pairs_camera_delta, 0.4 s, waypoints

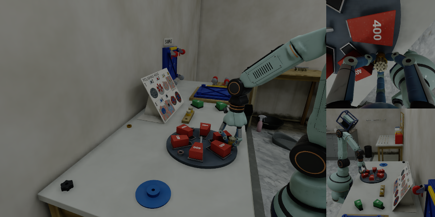R 308 147 844, 0 93 36, 94 12 -32, 25, tips 0 -20 146, 17 10 146, -18 11 146. Base. Camera 499, 0 -93 -36

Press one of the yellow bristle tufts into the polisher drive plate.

position x=+0 y=+10 z=+4 grip=-15 thumb thumb_x=+0 thumb_y=+23 thumb_z=-12 index index_x=-29 index_y=-15 index_z=-19 middle middle_x=+28 middle_y=-16 middle_z=-19 | base forward=+0 left=+0 turn_left=+0.0
